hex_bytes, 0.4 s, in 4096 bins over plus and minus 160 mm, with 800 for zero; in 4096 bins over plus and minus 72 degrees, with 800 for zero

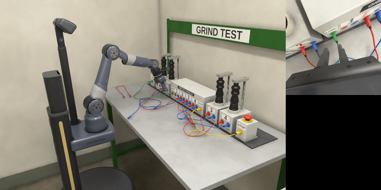R 138 638 1728, 40 91 13, 30 0 -95, 28. Base. Camera 1581, -2 37 93, 100 5 0

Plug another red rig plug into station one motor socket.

42D4F9660697809B05BF3800800800
